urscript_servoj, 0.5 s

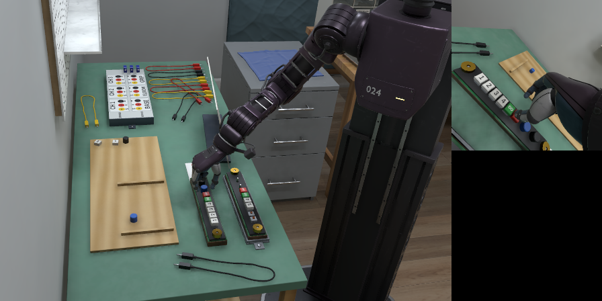R joints -30 31 13 123 8 -68 46, 313 -356 80, 0 0 -100, 82 -58 0, 17, tips 13 19 105, 13 60 105, 5 37 62, -9 34 56, -18 33 50. Torso joints 740. Base. Camera 1223 226 896, -73 -42 -54, -54 84 7
servoj([-0.5149, 0.5334, 0.2291, 2.1478, 0.1321, -1.1872, 0.7971])
rq_move(201)
set_thumb([0.013, 0.019, 0.105])
set_index([0.013, 0.060, 0.105])
set_middle([0.005, 0.037, 0.062])
set_ring([-0.009, 0.034, 0.056])
set_little([-0.018, 0.033, 0.050])
set_torso([0.740])
set_base([0.000, 0.000, 0.0000])

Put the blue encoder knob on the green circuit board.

servoj([-0.1479, 0.8393, 0.0745, 1.6211, 0.5954, -0.9066, 0.4182])
rq_move(202)
set_thumb([0.012, 0.018, 0.105])
set_index([0.013, 0.059, 0.105])
set_ring([-0.009, 0.034, 0.055])
set_base([0.000, 0.000, 0.0002])
